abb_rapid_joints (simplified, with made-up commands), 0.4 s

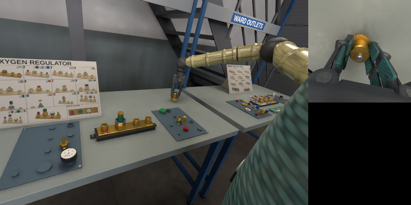R joints 111 56 48 81 -73 -68 -99, 815 -526 939, 0 1 -100, 89 46 1, 36. Torso joints 699. Camera 181 255 1334, 66 -60 -45, -61 -78 14
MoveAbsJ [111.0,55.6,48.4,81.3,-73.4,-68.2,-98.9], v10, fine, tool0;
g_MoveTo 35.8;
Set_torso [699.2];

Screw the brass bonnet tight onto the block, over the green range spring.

MoveAbsJ [115.0,55.4,50.4,89.6,-75.1,-71.5,-106.3], v300, fine, tool0;
g_MoveTo 24.4;
Set_torso [700.7];
